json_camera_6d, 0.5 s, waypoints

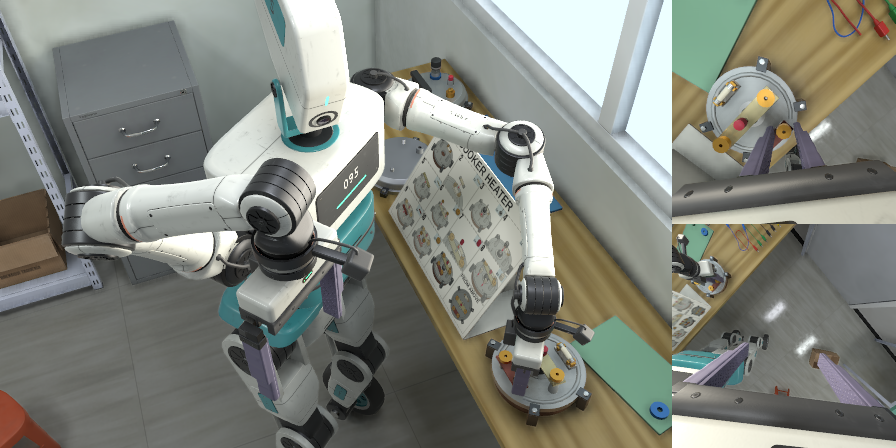R -42 152 895, 6 69 72, -54 63 -56, 128. L 353 297 1379, 6 69 72, -30 70 -65, 36. Base. Camera 1299, -6 -69 -72
{"right": {"position": [-0.042, 0.152, 0.895], "rotation": [0.840, 0.357, -0.409, -0.539, 0.631, -0.558], "gripper": 0.128}, "left": {"position": [0.353, 0.297, 1.379], "rotation": [0.952, 0.178, -0.247, -0.299, 0.701, -0.647], "gripper": 0.036}, "base": [0.000, 0.000, 0.000]}

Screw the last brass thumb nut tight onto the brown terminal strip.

{"right": {"position": [-0.042, 0.152, 0.895], "rotation": [0.840, 0.357, -0.409, -0.539, 0.631, -0.558], "gripper": 0.128}, "left": {"position": [0.350, 0.263, 1.344], "rotation": [0.953, 0.178, -0.247, -0.299, 0.701, -0.647], "gripper": 0.056}, "base": [0.000, 0.000, 0.000]}
